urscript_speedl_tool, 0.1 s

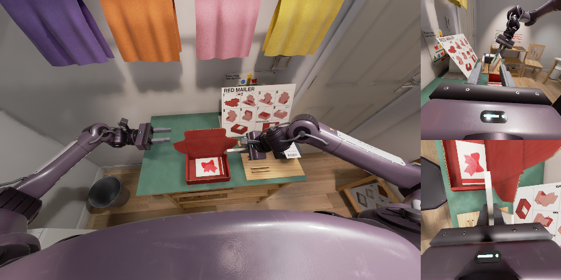R 148 559 322, -34 88 32, -9 -37 92, 10. L -181 486 352, 100 0 8, 8 0 -100, 40. Base. Head -5 56. Camera 1586, 0 83 56, 100 0 0

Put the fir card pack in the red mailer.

speedl(in_tool([0.230, -0.009, 0.061, -0.19, -0.03, -0.07]), a=5) # right
rq_move(254) # right
speedl(in_tool([0.000, 0.000, 0.000, 0.00, 0.00, 0.00]), a=5) # left
rq_move(162) # left
set_base([0.000, 0.000, 0.00])
set_head([0.00, 0.00])
